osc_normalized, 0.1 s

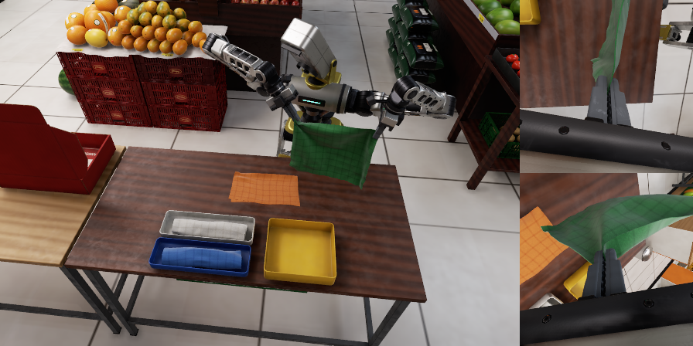R 312 -18 340, 11 64 -76, -10 77 63, 2. L 315 285 346, 0 -21 -98, -100 1 0, 2. Base. Camera 1373 213 1159, -65 -23 -72, -34 94 0

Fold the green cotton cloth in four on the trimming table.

[0.000, 0.000, 0.000, 0.000, 0.000, 0.000, 1.00, 0.000, 0.000, 0.000, 0.000, 0.000, 0.000, 1.00, 0.000, 0.000, 0.010]
